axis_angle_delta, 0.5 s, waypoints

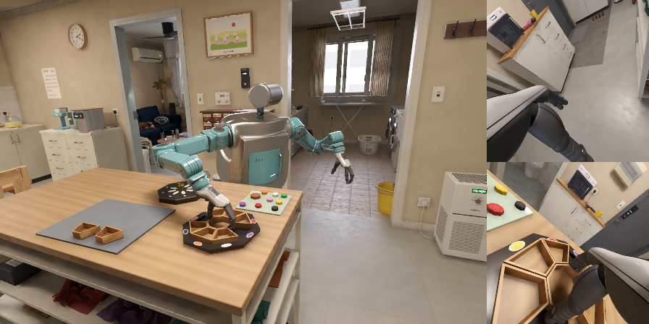R 560 -441 879, 1 -1 -100, 87 50 0, 80, tips 15 -2 125, 21 93 126, 4 94 125. L 332 387 815, -19 0 -98, -98 0 19, 96, tips 15 12 123, 21 -106 124, 4 -106 125. Base. Camera 1329 -746 1337, -85 45 -28, 47 88 -4

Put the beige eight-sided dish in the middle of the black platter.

right position: 0.0 0.0 0.8; gripper: 8.9; thumb: 0.0 -0.5 0.0; index: 0.0 0.5 0.0; middle: 0.0 0.4 0.0
base: 0.0 0.0 0.0
